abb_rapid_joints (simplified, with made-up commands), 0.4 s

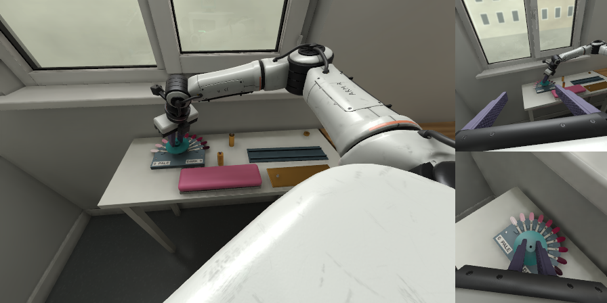R joints 99 38 -106 93 -104 63 53, 611 -184 77, 44 5 -90, 11 -99 0, 24. L joints 25 52 48 144 -71 94 17, 327 237 367, 70 -64 -33, -67 -74 2, 128. Torso joints 278. Base. Head -40 45. Camera 133 -52 470, 55 -45 -71, -64 -77 0
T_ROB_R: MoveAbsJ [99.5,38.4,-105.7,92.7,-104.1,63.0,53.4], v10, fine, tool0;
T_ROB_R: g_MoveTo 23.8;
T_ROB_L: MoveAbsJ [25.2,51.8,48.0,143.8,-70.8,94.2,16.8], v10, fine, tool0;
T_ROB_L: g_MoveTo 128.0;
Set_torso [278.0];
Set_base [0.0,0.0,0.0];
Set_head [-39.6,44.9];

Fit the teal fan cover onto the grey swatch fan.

T_ROB_R: MoveAbsJ [99.0,38.7,-105.9,93.3,-105.1,62.4,54.1], v10, fine, tool0;
T_ROB_R: g_MoveTo 0.0;
Set_base [-0.1,0.1,0.0];
Set_head [-39.5,44.8];
